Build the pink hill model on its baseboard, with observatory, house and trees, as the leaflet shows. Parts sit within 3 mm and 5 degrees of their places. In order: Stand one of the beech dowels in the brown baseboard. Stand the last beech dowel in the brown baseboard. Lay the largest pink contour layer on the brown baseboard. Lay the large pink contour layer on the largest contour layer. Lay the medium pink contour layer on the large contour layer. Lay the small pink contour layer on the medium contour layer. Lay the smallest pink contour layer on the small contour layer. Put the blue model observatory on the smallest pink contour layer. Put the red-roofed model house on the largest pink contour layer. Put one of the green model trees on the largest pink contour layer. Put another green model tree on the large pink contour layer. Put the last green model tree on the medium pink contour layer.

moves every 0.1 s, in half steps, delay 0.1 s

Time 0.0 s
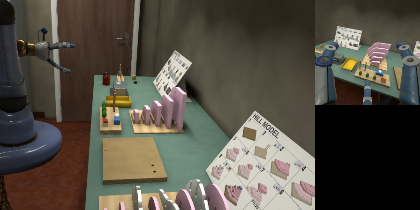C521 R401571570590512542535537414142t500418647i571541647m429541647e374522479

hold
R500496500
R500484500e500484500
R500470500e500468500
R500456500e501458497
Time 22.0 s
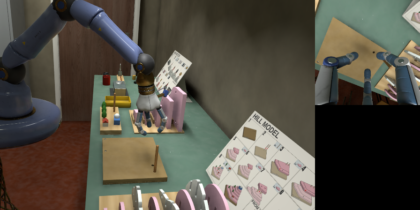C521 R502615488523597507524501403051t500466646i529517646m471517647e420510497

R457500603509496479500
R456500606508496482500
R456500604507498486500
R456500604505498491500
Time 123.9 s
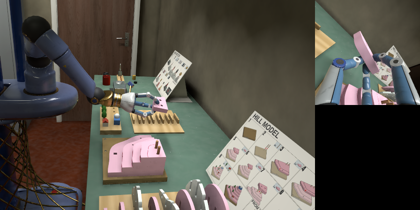C521 R506608515598515512517467407017t500485643i520511646m489502642e395535492

B486453500
B486453500
B487454500
Ri485488492m509504497 B487456500
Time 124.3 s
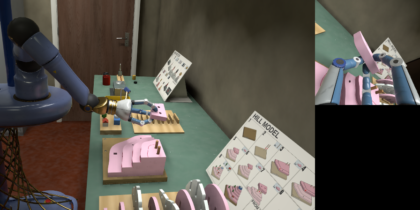C521 R504608494598515512517467407017t500485643i520511646m489502642e393535472

B488458500
B488461500
B489463500
Rt500504498i482492492m507499497 B490467500
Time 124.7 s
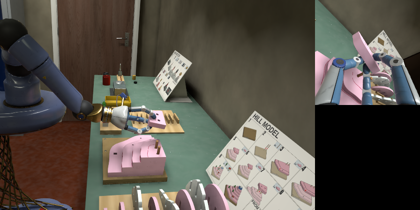C521 R503608477598515512517467407017t500485643i521510646m490503642e392535454

B492472500
B494477500
Ri484490492m508501497 B495482500
Ri485489492 B496487500
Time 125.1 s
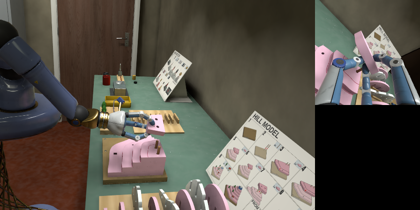C521 R502608466598515512517467407016t500485643i519512646m489501642e391535444

B497492500
hold
Rm509502497
Ri485489492
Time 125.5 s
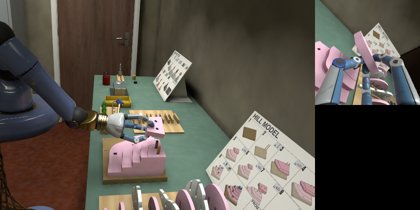C521 R502608464598515512517467407016t500485643i520511646m489501642e391535442

hold
hold
Rm509503497
Ri485489492
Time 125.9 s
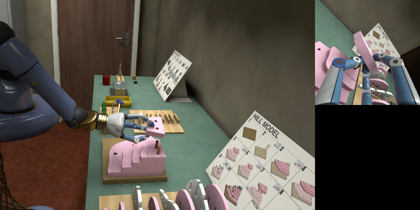C521 R502608464598515512517467407016t500485643i520511646m489501642e391535442

hold
hold
R508510493497500497500
R517522483494498496500i485489492
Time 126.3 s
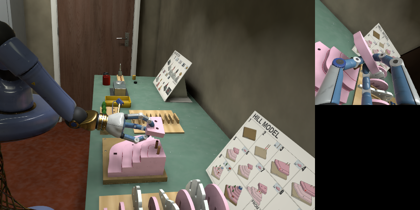C521 R502609464598515512517466408016t500485643i520511646m489501642e392536441

R520532479494498496500
R517534484494498496500
R511532491497500497500
R507528495
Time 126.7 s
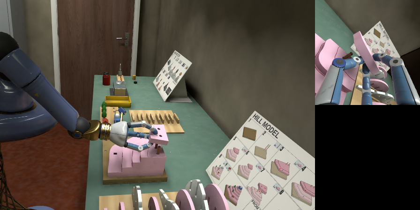C521 R506616461598512513517462409016t500485643i520510646m490501642e395544439

R502516499
hold
R500500500
hold
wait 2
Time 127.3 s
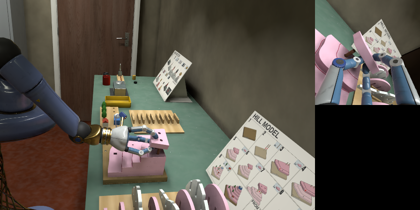C521 R506618460598512513516462409016t500485643i520510646m490501642e396546438

hold
R500504500
R500508500503502501500
R500510500
R500508500503502501500i485488492m509504497
R500508500
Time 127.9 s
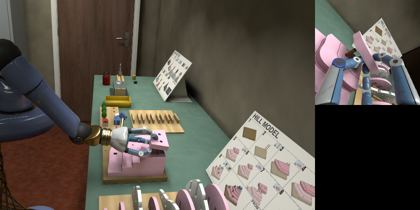C521 R506619460598513512516463408016t500485643i520510646m490502642e396548438

R500508500
R498506501498500501500i482492491m507500497
R498506501494500502500
R501504502492500501500
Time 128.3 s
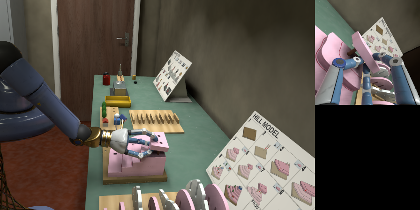C521 R506621460598513511516463409016t500485643i521510647m490502642e397548438

R500504500491500499500
R500506500491498499500i484490492
R500506500491498499500m508502497
R499504503490500497500i485489492
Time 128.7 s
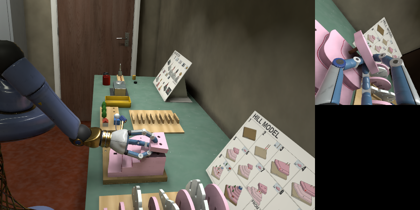C521 R506622461598514511516457411016t500485643i520511646m489501642e398548439

R497502503492500497500
R493500505493498499500
R493500505493498499500
R493500505495498498500
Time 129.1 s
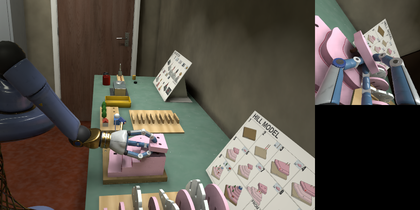C521 R505622461598513511516451414016t500485643i520511646m489501642e398548439

R493500505497498497500
Ri485489492
Rm509503496
hold
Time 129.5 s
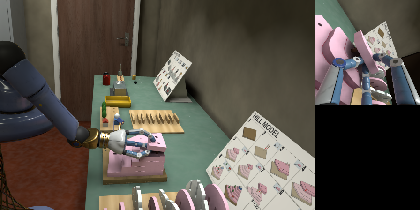C521 R504622462599512512516449415016t500485643i520511646m489501642e398548439

hold
hold
R501500502500500504500t500502499i492494497m504501499
R501500502499500509500t500499500i499500500m500500501
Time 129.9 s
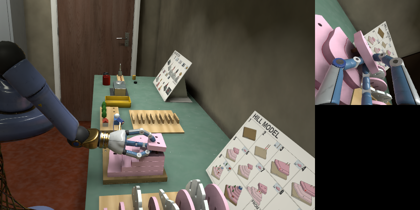C521 R505622462598513512517449415017t500485643i520511646m489501642e398548439

R500498500500500515500i501500500m499501500
R499496498499500518500t500499500i501501500m499501500
R499496498497500520500t500498500i501500499m498502499
R499498498497500520500t500497500i502501499m498502500
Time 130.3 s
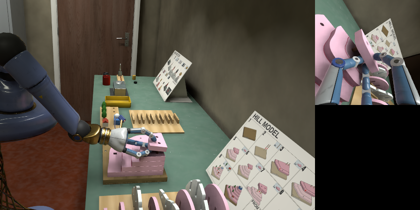C521 R504622462596524512523451416021t500483644i523512647m487502642e398541442

R496500495497500519500t500489501i506504499m489509502
R493500494498502516500t500489502i506505500m487512504
R491500493498502512500t500492502i503503500
R489498494497500510500t500496502i500500501
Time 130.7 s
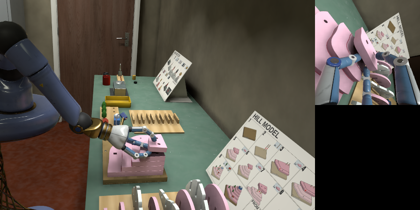C521 R503623461593535511527453416042t500472645i528516646m476512645e398535445

R489500494498500512500
R488500492499500509500m499501501
R488502492499500507500i499500500
R486500491500500506500
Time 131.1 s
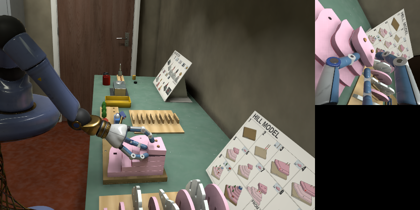C521 R500623459591541511531454417045t500470647i527515647m474514646e396532447

R478490494502502506500m500501500
R471478499503504507500
R466466512507510512500
R464456523511516517500
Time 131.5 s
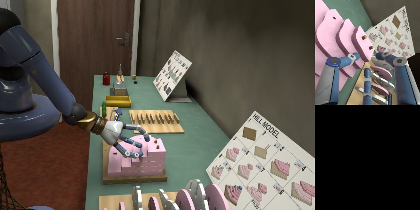C521 R495619459588546508530458414045t500470647i527516647m474515647e391524450

R464452529513520521500
R466454529513518521500
R473462524510514515500
R480474515507512512500
